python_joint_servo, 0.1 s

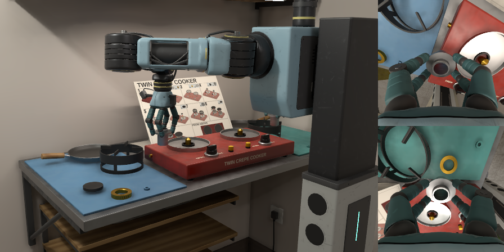R joints 60 76 -65 121 -98 90 42, 399 -311 140, 0 0 -100, -100 -2 0, 40, tips 19 -29 130, 19 28 130, -19 29 131, -19 -29 131. L joints 95 60 -102 118 -92 82 -12, 419 222 141, 0 1 -100, 35 -94 -1, 41, tips 19 28 131, 19 -29 131, -19 -29 131, -19 28 131. Torso joints 714. Base. Camera -664 938 464, 77 -59 -23, -60 -80 1
right.servo_j([1.045, 1.331, -1.134, 2.107, -1.715, 1.563, 0.732])
right.gripper.move(0.040)
right.move_thumb(0.019, -0.029, 0.130)
right.move_index(0.019, 0.028, 0.130)
right.move_middle(-0.019, 0.029, 0.131)
right.move_ring(-0.019, -0.029, 0.131)
left.servo_j([1.650, 1.051, -1.787, 2.057, -1.611, 1.426, -0.213])
left.gripper.move(0.041)
left.move_thumb(0.019, 0.028, 0.131)
left.move_index(0.019, -0.029, 0.131)
left.move_middle(-0.019, -0.029, 0.131)
left.move_ring(-0.019, 0.028, 0.131)
torso.move(0.714)
base.move(0.000, 0.000, 0.000)

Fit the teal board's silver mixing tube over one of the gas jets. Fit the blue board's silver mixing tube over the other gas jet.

right.servo_j([1.108, 1.102, -1.132, 2.086, -1.740, 1.681, 0.910])
right.gripper.move(0.025)
right.move_thumb(0.018, -0.020, 0.129)
right.move_index(0.019, 0.014, 0.127)
right.move_middle(-0.019, 0.014, 0.127)
right.move_ring(-0.019, -0.013, 0.127)
left.servo_j([1.676, 0.870, -1.756, 1.995, -1.554, 1.448, -0.101])
left.gripper.move(0.025)
left.move_thumb(0.019, 0.022, 0.130)
left.move_index(0.019, -0.018, 0.129)
left.move_middle(-0.019, -0.017, 0.128)
left.move_ring(-0.019, 0.017, 0.128)
base.move(0.000, 0.000, -0.001)
